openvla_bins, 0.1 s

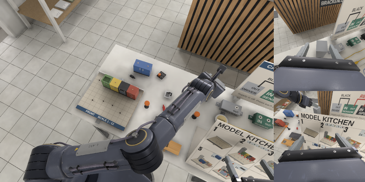R 368 242 568, 8 -50 87, 100 9 -4, 110. L 365 -43 776, 62 -17 77, 61 72 -33, 71. Base. Camera 1687, 0 -42 -91

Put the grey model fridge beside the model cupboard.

128 128 128 128 128 128 255 131 129 128 129 127 126 164 128 128 128
